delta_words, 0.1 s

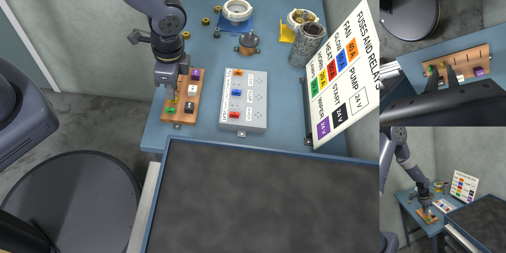R -52 544 464, -1 100 0, 16 0 99, 22. Base. Camera 605, -1 84 55, 100 1 0

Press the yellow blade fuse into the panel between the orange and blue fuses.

R right 0 tipaway 0
